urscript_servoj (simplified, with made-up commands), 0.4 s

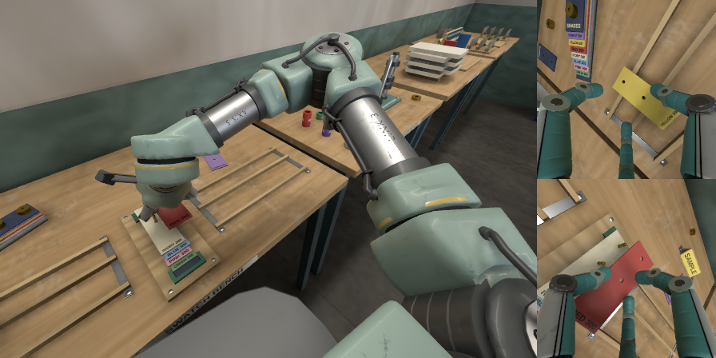R joints 108 23 -105 122 -145 89 -47, 523 -35 92, 60 11 -79, 51 -82 27, 41, tips 0 -31 146, 19 11 144, -26 19 146. L joints 120 68 -118 133 -137 88 -69, 467 332 79, 50 7 -87, -30 -92 -25, 72, tips 0 44 146, 38 -22 146, -38 -22 147. Torso joints 222. Base. Camera 96 -43 465, 63 -40 -67, -53 -85 0
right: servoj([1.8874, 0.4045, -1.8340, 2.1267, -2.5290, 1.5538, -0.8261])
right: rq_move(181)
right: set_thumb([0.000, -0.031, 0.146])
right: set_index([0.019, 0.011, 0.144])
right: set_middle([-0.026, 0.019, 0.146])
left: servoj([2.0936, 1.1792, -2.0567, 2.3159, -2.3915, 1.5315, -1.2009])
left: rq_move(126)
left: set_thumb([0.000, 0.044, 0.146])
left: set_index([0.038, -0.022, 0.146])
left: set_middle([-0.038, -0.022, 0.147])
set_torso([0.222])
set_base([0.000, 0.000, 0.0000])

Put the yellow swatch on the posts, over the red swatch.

right: servoj([1.8752, 0.3133, -1.8289, 2.0982, -2.5457, 1.5859, -0.7794])
right: rq_move(208)
right: set_thumb([0.000, -0.026, 0.145])
right: set_index([0.018, 0.011, 0.143])
right: set_middle([-0.020, 0.012, 0.144])
left: set_middle([-0.038, -0.022, 0.146])
set_base([0.000, 0.000, -0.0002])
